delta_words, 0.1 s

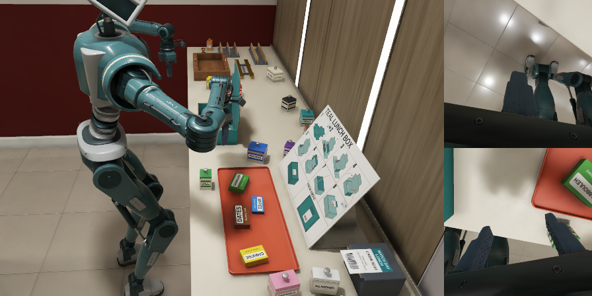R 3 722 1145, -1 100 -1, 52 0 -86, 73. L -240 707 1683, 1 100 0, 40 0 -92, 0. Base. Camera 1678, 1 56 83, 100 -2 0

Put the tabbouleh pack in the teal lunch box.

R right 29 near 61 ccw 17 open 4 L right 0 tipaway 0 B500500500
